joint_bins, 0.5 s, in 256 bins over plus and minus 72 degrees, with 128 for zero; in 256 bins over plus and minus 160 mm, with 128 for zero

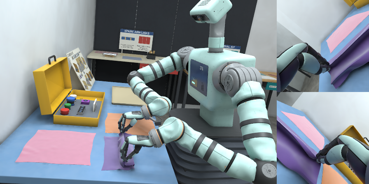R joints 72 17 -89 110 55 -138 160, 432 40 42, 41 -3 -91, 91 -6 41, 0, tips 10 32 105, 18 39 104, 2 41 106. L joints 2 45 -18 133 18 -66 64, 446 252 42, 41 -2 -91, -91 6 -41, 0, tips 12 -30 105, 16 -40 105, 5 -38 105. Torso joints 224. Base. Camera 567 955 488, -19 -94 -28, -98 17 11

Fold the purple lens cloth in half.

124 130 134 120 112 145 109 0 128 128 128 128 128 128 128 128 128 137 126 126 117 128 132 126 0 128 128 128 128 128 128 128 128 128 128 128 128 128
